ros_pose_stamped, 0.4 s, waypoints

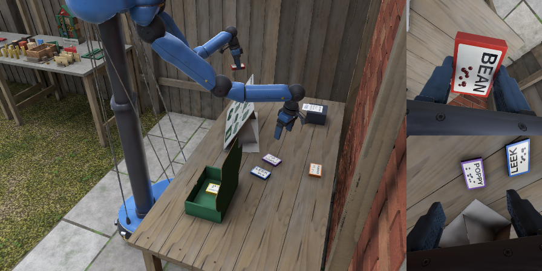R 632 -287 202, -11 14 -98, -79 -62 0, 84. L 556 441 242, 21 0 -98, 0 100 0, 54. Base. Camera 173 -1486 1057, 6 82 -57, 99 -10 -4
right_pose: {position: {x: 0.6324, y: -0.2865, z: 0.2022}, orientation: {x: -0.896, y: 0.435, z: 0.080, w: 0.041}}
right_gripper: {position: 0.0841}
left_pose: {position: {x: 0.5562, y: 0.4405, z: 0.2420}, orientation: {x: -0.002, y: 0.995, z: 0.002, w: 0.103}}
left_gripper: {position: 0.0540}
base: {forward: 0.0000, left: 0.0000, turn_left: 0.000}

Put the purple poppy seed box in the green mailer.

right_pose: {position: {x: 0.6325, y: -0.2867, z: 0.1077}, orientation: {x: -0.896, y: 0.435, z: 0.080, w: 0.041}}
left_pose: {position: {x: 0.5567, y: 0.4403, z: 0.1484}, orientation: {x: -0.002, y: 0.995, z: 0.002, w: 0.104}}
left_gripper: {position: 0.0513}
base: {forward: 0.0000, left: -0.0001, turn_left: 0.001}
